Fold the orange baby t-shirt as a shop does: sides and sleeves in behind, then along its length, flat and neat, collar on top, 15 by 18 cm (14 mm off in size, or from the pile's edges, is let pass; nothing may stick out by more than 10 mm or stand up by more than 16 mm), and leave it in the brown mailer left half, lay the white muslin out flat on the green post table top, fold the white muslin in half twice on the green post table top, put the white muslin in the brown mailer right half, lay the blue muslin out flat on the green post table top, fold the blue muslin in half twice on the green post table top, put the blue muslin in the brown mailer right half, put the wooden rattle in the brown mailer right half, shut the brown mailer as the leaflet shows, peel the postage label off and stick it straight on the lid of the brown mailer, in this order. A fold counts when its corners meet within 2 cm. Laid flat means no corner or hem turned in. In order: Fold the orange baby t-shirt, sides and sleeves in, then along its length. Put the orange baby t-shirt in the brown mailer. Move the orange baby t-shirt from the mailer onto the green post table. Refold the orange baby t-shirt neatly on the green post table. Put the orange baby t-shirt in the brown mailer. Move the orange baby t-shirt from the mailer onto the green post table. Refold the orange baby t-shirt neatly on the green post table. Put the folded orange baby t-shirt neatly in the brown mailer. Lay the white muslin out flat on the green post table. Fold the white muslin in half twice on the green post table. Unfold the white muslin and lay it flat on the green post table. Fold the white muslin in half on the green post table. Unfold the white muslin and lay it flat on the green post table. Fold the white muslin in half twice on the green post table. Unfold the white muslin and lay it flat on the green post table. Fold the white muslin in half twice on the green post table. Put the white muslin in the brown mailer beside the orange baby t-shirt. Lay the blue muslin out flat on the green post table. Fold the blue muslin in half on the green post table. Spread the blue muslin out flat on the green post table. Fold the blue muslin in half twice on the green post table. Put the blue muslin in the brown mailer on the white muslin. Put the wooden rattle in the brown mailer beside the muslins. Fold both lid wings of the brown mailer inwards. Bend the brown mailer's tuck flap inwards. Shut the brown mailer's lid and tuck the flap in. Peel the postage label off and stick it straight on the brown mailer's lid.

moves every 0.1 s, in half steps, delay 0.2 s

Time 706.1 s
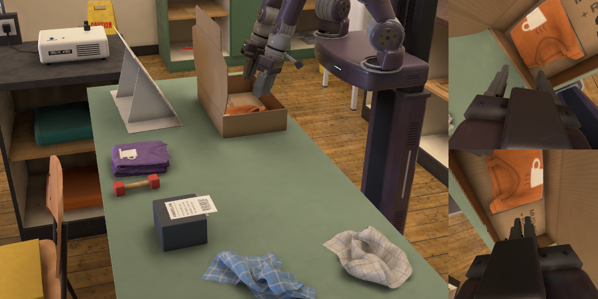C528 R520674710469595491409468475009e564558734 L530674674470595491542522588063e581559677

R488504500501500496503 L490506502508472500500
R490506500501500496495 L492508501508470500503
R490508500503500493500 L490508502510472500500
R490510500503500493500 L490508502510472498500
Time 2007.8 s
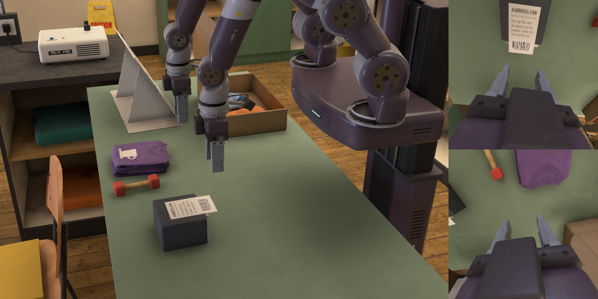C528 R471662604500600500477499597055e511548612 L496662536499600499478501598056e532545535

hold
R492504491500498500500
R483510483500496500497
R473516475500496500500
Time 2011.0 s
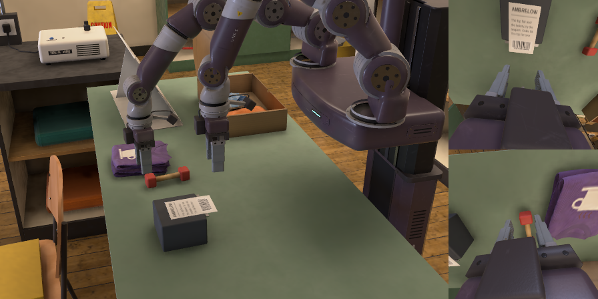C528 R447691583499600501461499592046e493584598 L496662536499600499478501598056e532545535

R527518511
R522518508
R515512505
R509506502
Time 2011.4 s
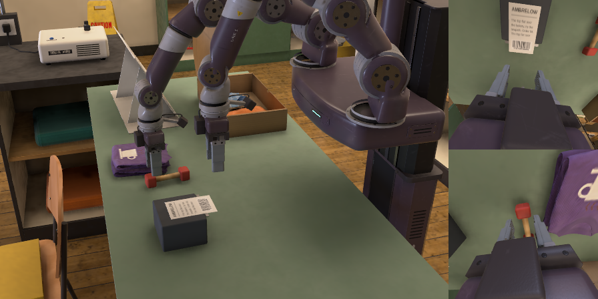C528 R452695586499600501462499593043e494583599 L496662536499600499478501598056e532545535

R504500501
hold
hold
hold
hold
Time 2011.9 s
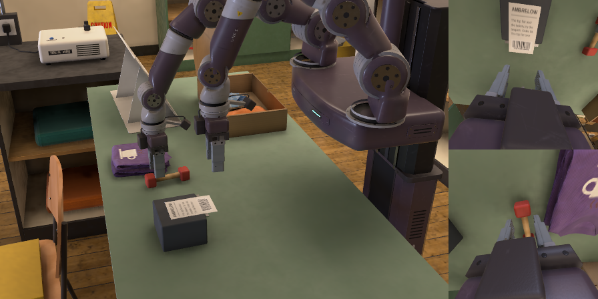C528 R453696586499600501462499592043e494583599 L496662536499600499478501598056e532545535

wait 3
R507498503
R513500506
R515500505
R518502507
R518502507
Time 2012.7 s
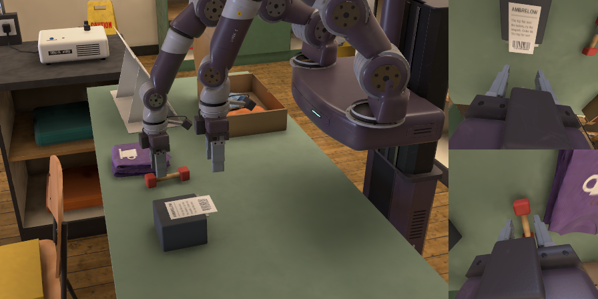C528 R455697587499600501462499592043e494582599 L496662536499600499478501598056e532545535

R516500507
R515500505
R515502505
hold
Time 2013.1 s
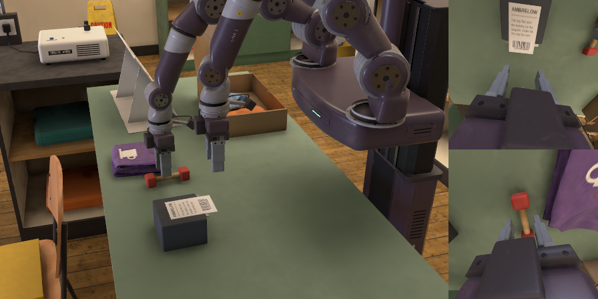C528 R458697588499600501462499592043e495581600 L496662536499600499478501598056e532545535

R504498501
hold
hold
R502504500500500500496
R502512500500500500494
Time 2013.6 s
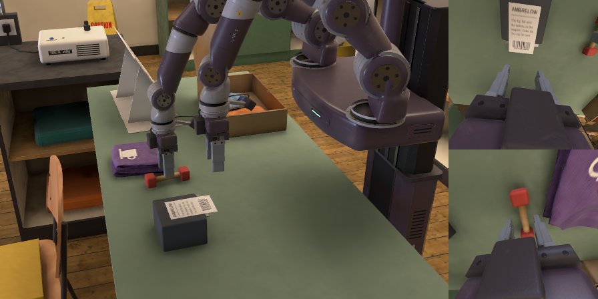C528 R460698589499600501462499592043e495581600 L496662536499600499478501598056e532545535

R502514502
R502514502500500500497
R504516501
R504514499
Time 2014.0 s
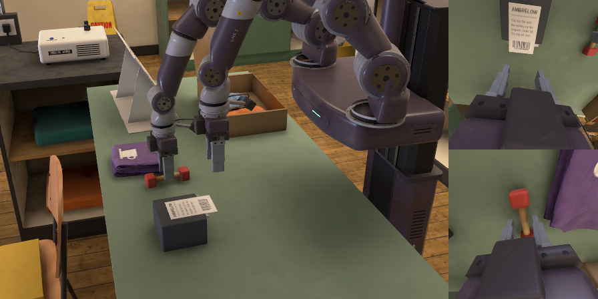C528 R460701589500600501462499592034e494584600 L496662536499600499478501598056e532545535

R502514500
R502514500
hold
R502500502500500500497
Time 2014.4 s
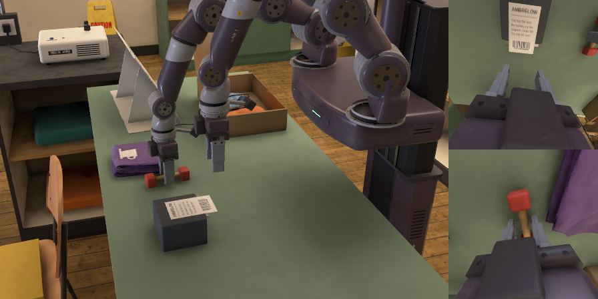C528 R460705589500600501462499592034e493587599 L496662536499600499478501598056e532545535

R502498502500500500488
hold
R502498500500500500490
hold
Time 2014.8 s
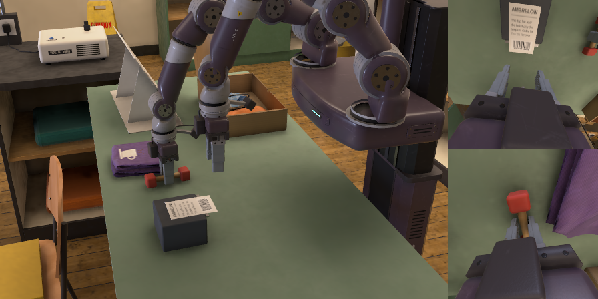C528 R460705589500600501462499592022e493587599 L496662536499600499478501598056e532545535

hold
R502498500500500500492
hold
hold
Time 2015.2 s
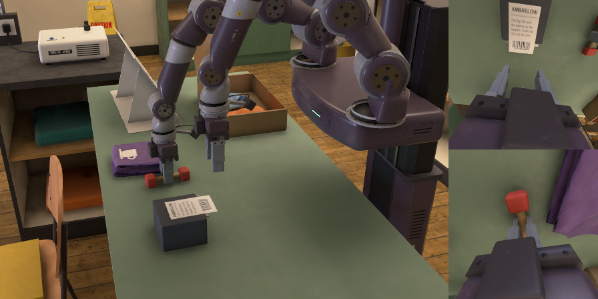C528 R460705589500600501462499593015e493587599 L496662536499600499478501598056e532545535

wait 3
R504486501
R507472503
R509460502
R511454502500498500500
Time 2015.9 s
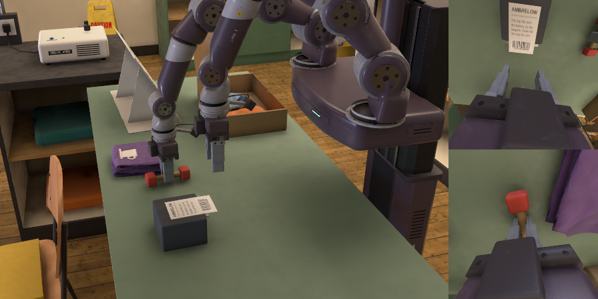C528 R460702589500600501462499593015e494584600 L496662536499600499478501598056e532545535

R515446505500492500500
R522444510500486500500
R527442515500480500500
R532444520500474498500
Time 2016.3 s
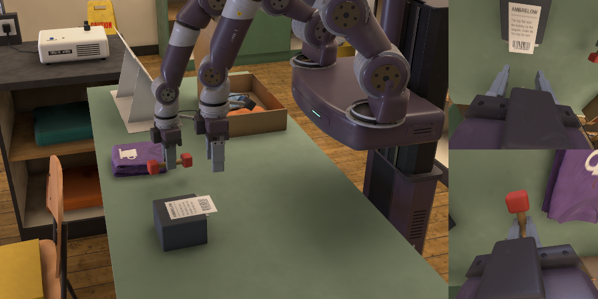C528 R463691590499600500457499590015e498573601 L496662536499600499478501598056e532545535

R535450524502474498500
R535460524502474498500
R533470522500472500500
R532478520500472500500
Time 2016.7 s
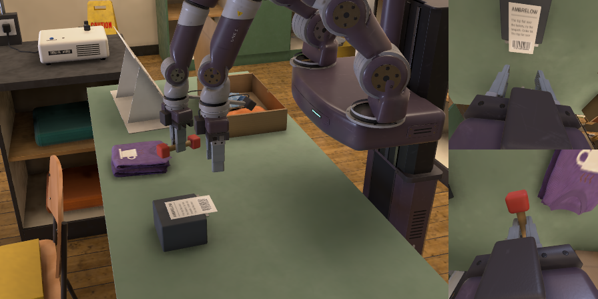C528 R471680595499600500440499580015e503562604 L496662536499600499478501598056e532545535

R530482519502472498500
R530484517502472498500
R527488515500474500500
R525490514500478500500
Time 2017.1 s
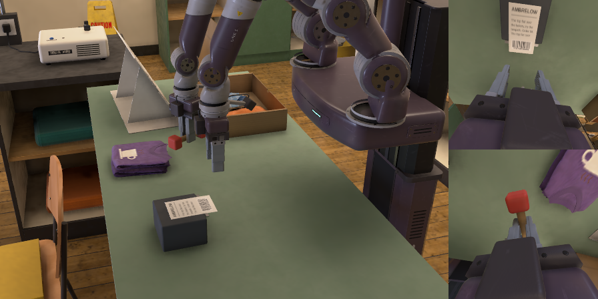C528 R477676599499600500424499565015e507556607 L496662536499600499478501598056e532545535

R520490510500482500500
R516492507500488500500
R509494504500494500500
hold
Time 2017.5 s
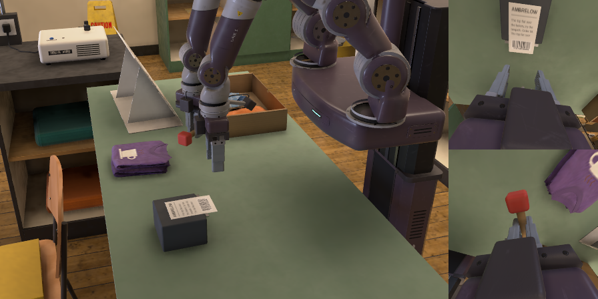C528 R481675602499600500415499553015e509553609 L496662536499600499478501598056e532545535

hold
hold
B493500500
B482500500
B470499500
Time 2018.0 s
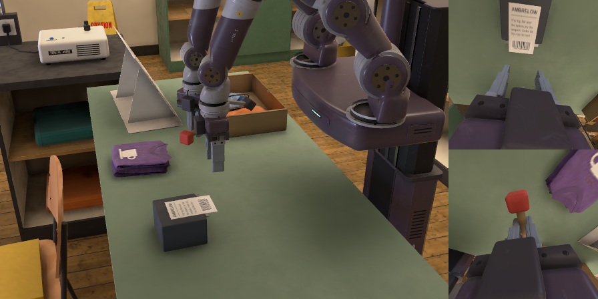C528 R482675602499600500415499553015e510553609 L496662536499600499478501598056e533545535

B459498500
B450498500
B443499499
B439499499
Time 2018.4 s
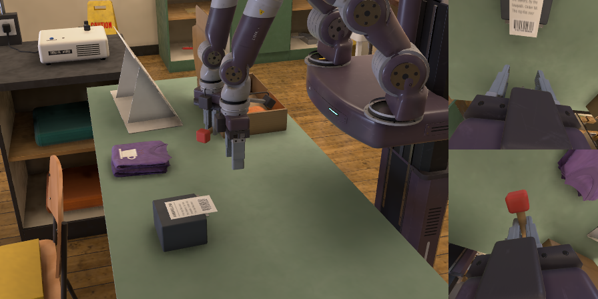C528 R499674607499600500415499553015e527553614 L514662541499600499478501598056e550545540

B438498500
B439498500
B443499499
B449499499
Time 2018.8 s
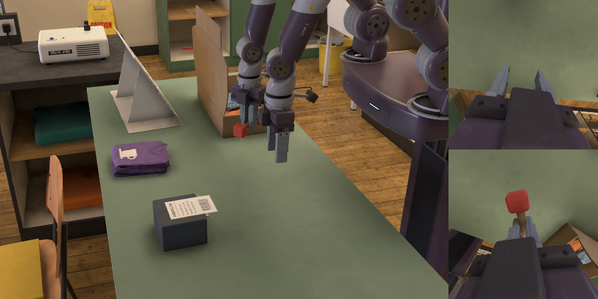C528 R526674614499600500415499553015e553553621 L540662548499600499479500598056e576545547

B458499500
B469499500
B481499500
hold
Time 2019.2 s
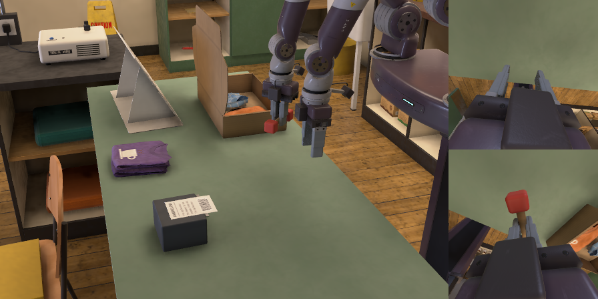C528 R545674619499600500415499553015e571553626 L559661553498600499479501598056e594545551

B499496500
B500489500
B500480500
B500473500
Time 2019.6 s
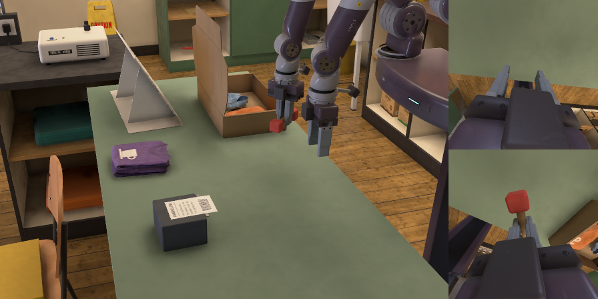C528 R545675620499600501415499553015e573553628 L559662554499600500479500598056e596545554

B500466500
B500459500
B500453500
B499448500
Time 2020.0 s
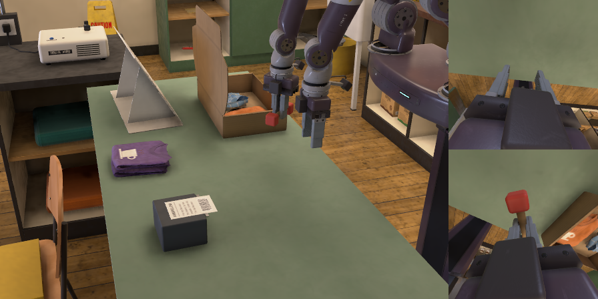C528 R542674636499600500415499553015e570553643 L557662570499600499479500598056e593545569

B499443500
B500439500
B500436500
B499433500
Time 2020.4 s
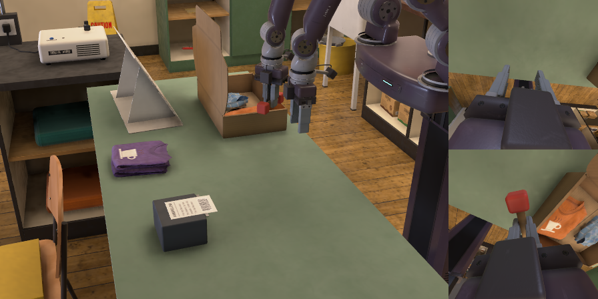C528 R537674660499600500415499553015e564553667 L551662594499600499479500598056e587545593

B499431500
B499430500
B499430500
B499431500
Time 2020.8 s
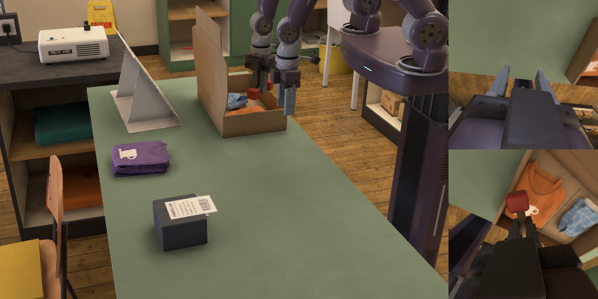C528 R530674690499600500415499553015e558553697 L544662624499600499479501598056e581545623

B499433500
B499435500
B500438500
B500443500
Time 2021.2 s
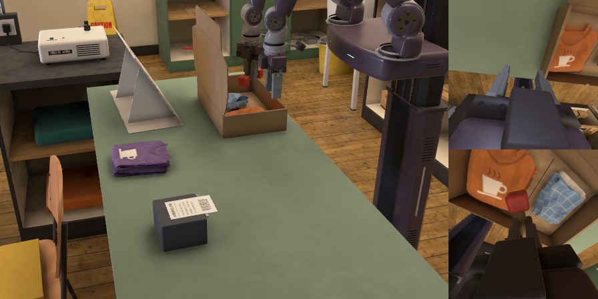C528 R523674720499600500415499553015e551553726 L538662654499600499479501598056e574545652

B499448500
B499453500
B500459500
B500466499
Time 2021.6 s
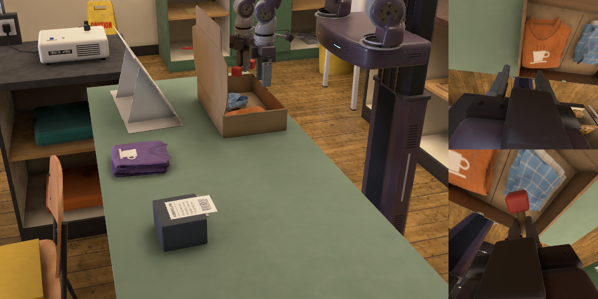C528 R518675743499600500415499553015e546553749 L532662677499600499479501598056e569545675

B500473499
B500480500
B500488501
B500495500
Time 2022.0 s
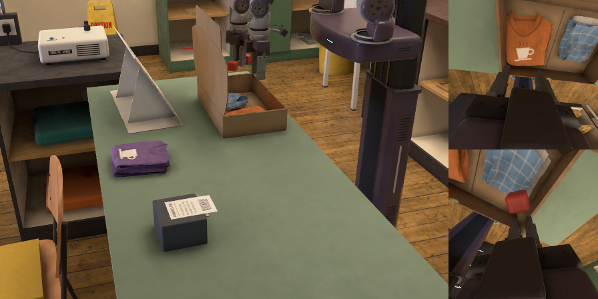C528 R515675755499600500415499553015e543553762 L529662689499600499479501598056e566545687

hold
hold
hold
hold
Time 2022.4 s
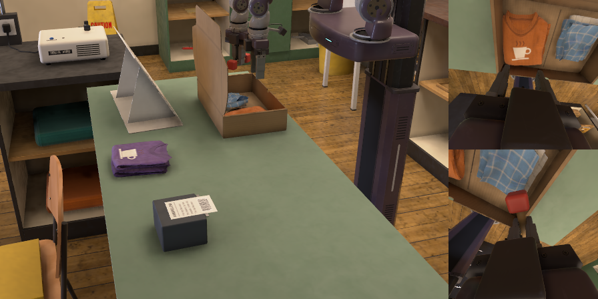C528 R515674756499600500415499553015e543553763 L529662690499600499479500598056e566545689

R506500497500494500500
R508500490500486500500
R512500486500480500500
R513502481500476500500
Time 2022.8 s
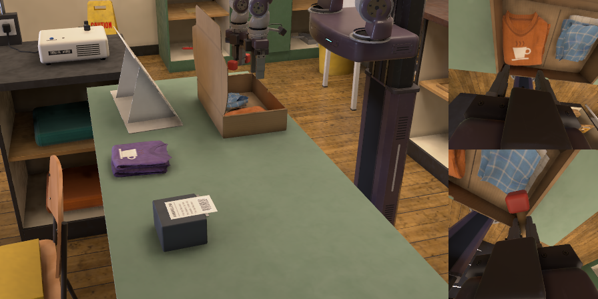C528 R516675755499600500413499549015e543553762 L529662690499600499479501598056e566545689

R514502479500472500500
R516502479500468500500
R518502478500466500500
R518504478500468500500
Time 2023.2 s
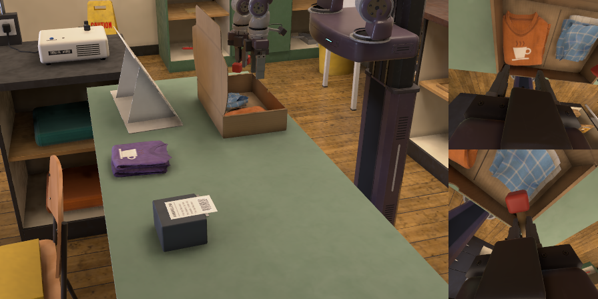C528 R518676751499600500404499529015e544554759 L529662690499600499479501598056e566545689

R518504478500468500500
R516504477498466500500
R516506477498468500500
R518508478500470500500
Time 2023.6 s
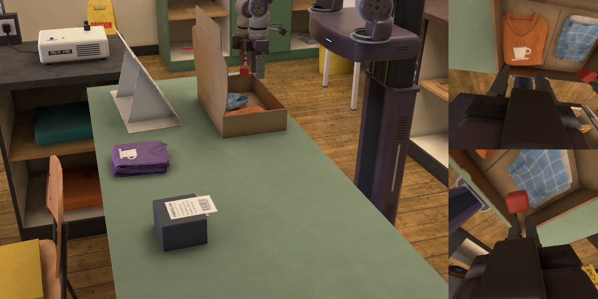C528 R522677746499600500400499503015e545554755 L529662690499600499479501598056e566545689

R520516478500472500500
R522526477500476500500
R519538480500478500500
R516548487500482500500
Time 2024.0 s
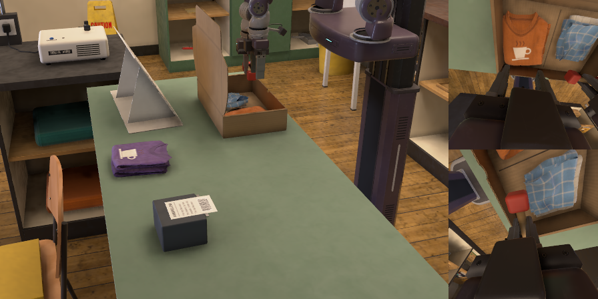C528 R526681740499600500402499482015e545557750 L529662690499600499479501598056e566545689

R509550492498490500500
R504548499
R500546502
R500542502
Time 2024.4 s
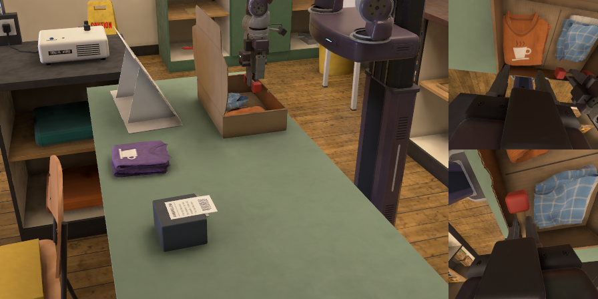C528 R528692738500600500404500473015e541567746 L529662690499600499479501598056e566545689

R502532500
R502522500
R502510502
hold
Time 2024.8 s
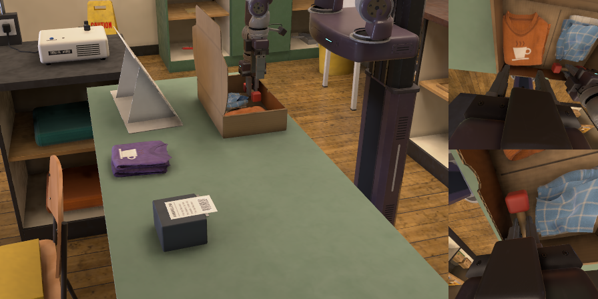C528 R528700738499600500404499473015e539574744 L529662690499600499479501598056e566545689

hold
R502498500
hold
R502502500
R500506500
R500508500
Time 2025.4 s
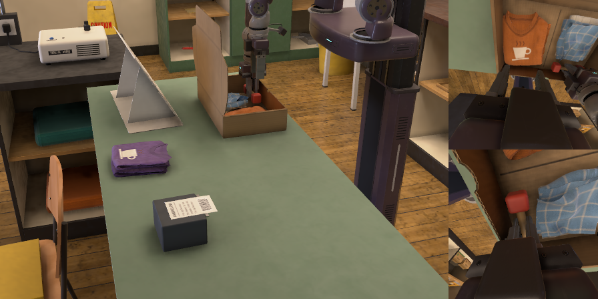C528 R528701739499600500404499473015e538575744 L529662690499600499479501598056e566545689

R502506500
R502506498
R502506498
R502508500
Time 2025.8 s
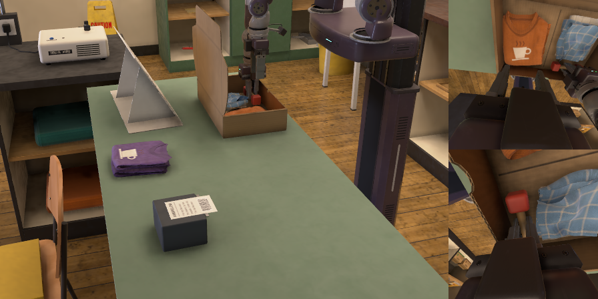C528 R527703738499600500404499473015e538577744 L529662690499600499479501598056e566545689

R502506500
R502498500
R502498502
hold
